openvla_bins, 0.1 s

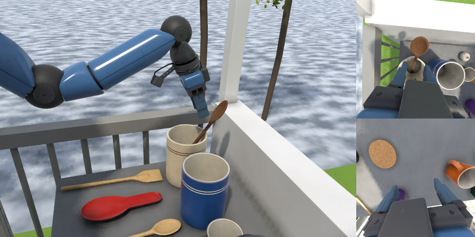R 58 330 326, -3 88 48, 27 47 -84, 94. L 63 -29 771, 30 79 54, 20 50 -84, 44. Base. Camera 585, 3 -88 -48

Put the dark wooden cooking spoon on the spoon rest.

128 128 128 128 128 128 255 131 135 132 127 128 128 111 128 128 128
